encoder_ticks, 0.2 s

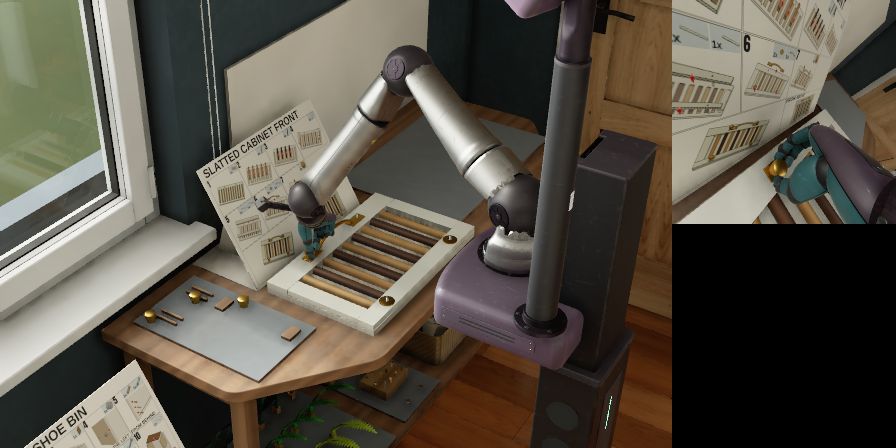R joints 19 65 28 92 85 -54 -45, 591 -83 54, 0 0 -100, 43 -90 0, 16, tips 12 30 124, 25 62 126, 6 61 124, -10 43 56, -22 42 51. Torso joints 745. Base. Camera -540 1453 1382, 47 -69 -55, -83 -56 -1
2267,2791,2371,3094,3012,1434,1535,16,12,30,124,25,62,126,6,61,124,-10,43,56,-22,42,51,745,0,0,2048

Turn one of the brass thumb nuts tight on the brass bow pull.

2266,2792,2373,3091,3015,1433,1532,2,19,39,122,23,55,123,6,59,124,-10,43,56,-21,41,52,745,0,0,2048
